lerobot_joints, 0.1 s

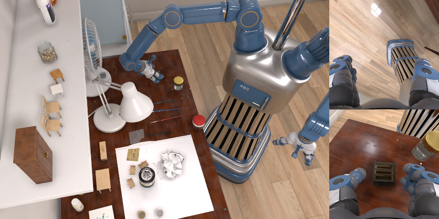R joints 58 73 16 55 -39 87 -89, 272 -506 52, -60 34 -72, 49 87 0, 69, tips 0 -47 116, 15 45 117, -15 45 117. L joints -5 34 -23 119 -16 25 90, 405 271 211, 0 0 -100, 0 -100 0, 115, tips 0 72 116, 15 -71 117, -15 -71 117. Torso joints 264. Camera 1139 86 1292, -47 -28 -84, -55 83 3
{"right_j1.pos": 58.3, "right_j2.pos": 72.7, "right_j3.pos": 16.0, "right_j4.pos": 55.2, "right_j5.pos": -39.3, "right_j6.pos": 86.8, "right_j7.pos": -88.6, "right_grip.pos": 60, "right_thumb_x.pos": 0.0, "right_thumb_y.pos": -46.7, "right_thumb_z.pos": 115.8, "right_index_x.pos": 15.2, "right_index_y.pos": 45.1, "right_index_z.pos": 117.2, "right_middle_x.pos": -15.5, "right_middle_y.pos": 45.1, "right_middle_z.pos": 117.2, "left_j1.pos": -4.8, "left_j2.pos": 33.6, "left_j3.pos": -23.3, "left_j4.pos": 119.0, "left_j5.pos": -15.9, "left_j6.pos": 25.3, "left_j7.pos": 89.8, "left_grip.pos": 100, "left_thumb_x.pos": 0.0, "left_thumb_y.pos": 72.0, "left_thumb_z.pos": 115.6, "left_index_x.pos": 15.2, "left_index_y.pos": -70.7, "left_index_z.pos": 117.3, "left_middle_x.pos": -15.2, "left_middle_y.pos": -70.7, "left_middle_z.pos": 117.3, "t1.pos": 264.5}

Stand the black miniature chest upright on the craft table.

{"right_j1.pos": 58.6, "right_j2.pos": 74.3, "right_j3.pos": 16.0, "right_j4.pos": 54.5, "right_j5.pos": -39.9, "right_j6.pos": 85.6, "right_j7.pos": -88.4, "right_grip.pos": 60, "right_thumb_x.pos": 0.0, "right_thumb_y.pos": -46.4, "right_thumb_z.pos": 115.7, "right_index_x.pos": 15.2, "right_index_y.pos": 45.4, "right_index_z.pos": 117.2, "right_middle_x.pos": -15.5, "right_middle_y.pos": 45.4, "right_middle_z.pos": 117.2, "left_j1.pos": -4.8, "left_j2.pos": 33.8, "left_j3.pos": -23.3, "left_j4.pos": 119.0, "left_j5.pos": -15.9, "left_j6.pos": 25.2, "left_j7.pos": 89.7, "left_grip.pos": 100, "left_thumb_x.pos": 0.0, "left_thumb_y.pos": 72.0, "left_thumb_z.pos": 115.6, "left_index_x.pos": 15.2, "left_index_y.pos": -70.7, "left_index_z.pos": 117.3, "left_middle_x.pos": -15.2, "left_middle_y.pos": -70.7, "left_middle_z.pos": 117.3, "t1.pos": 265.0}
